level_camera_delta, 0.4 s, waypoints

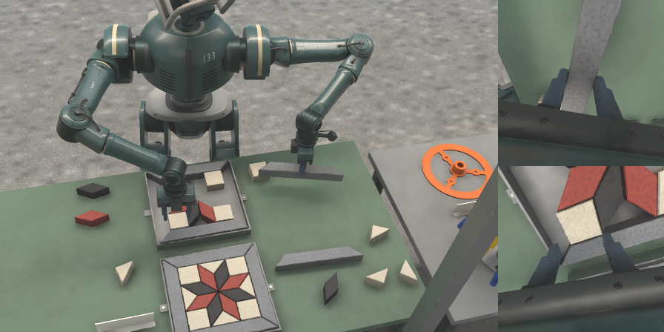R -132 1497 1083, 0 100 -1, 99 0 13, 60. L 262 1476 1283, 1 100 0, -4 0 -100, 38. Base. Camera 1584, 5 76 65, 100 -6 0

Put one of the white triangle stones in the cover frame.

R451503446501515500500 L352500460500544502488
